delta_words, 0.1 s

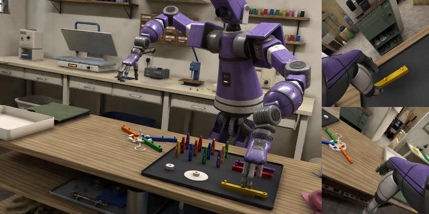R -144 267 1832, 0 100 0, -55 0 -83, 96, tips 15 -12 123, 21 106 124, 4 106 125, -13 107 122. L 319 439 1003, 0 100 0, 40 0 92, 38, tips 15 -20 124, 24 -73 126, 6 -73 125, -10 -40 66. Base. Camera 489, 2 22 98, 100 -9 0

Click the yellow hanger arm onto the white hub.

R right 0 L left 1 down 7 tipaway 0 close 4t500497500i500504500m500503500r500500500 B500500500
